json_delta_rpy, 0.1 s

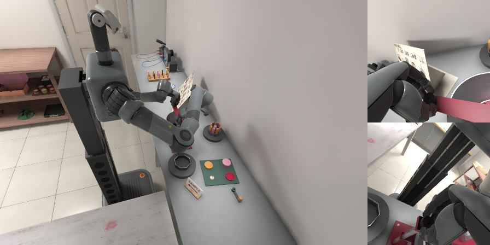R 426 -117 241, 0 0 -100, -97 26 0, 18, tips 16 30 123, 25 64 124, 6 65 124, -14 60 121. L 428 92 242, 1 0 -100, -76 -64 -1, 17, tips 15 -33 122, 25 -67 124, 6 -67 124, -14 -65 121. Base. Camera 86 -861 1023, 30 67 -68, 94 -34 8

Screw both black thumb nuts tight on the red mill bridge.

{"right": {"rotation": {"roll": 0.0, "pitch": -0.1, "yaw": -5.1}, "grip": 0.04, "thumb": {"thumb_x": -1.1, "thumb_y": -5.2, "thumb_z": 2.1}, "index": {"index_x": 0.0, "index_y": 2.6, "index_z": 0.9}, "middle": {"middle_x": 0.0, "middle_y": 1.7, "middle_z": 0.0}}, "left": {"rotation": {"roll": 0.0, "pitch": -0.1, "yaw": -5.0}, "grip": 0.03, "thumb": {"thumb_x": 0.5, "thumb_y": 3.3, "thumb_z": 2.0}, "index": {"index_x": 1.0, "index_y": -1.4, "index_z": 0.3}}}
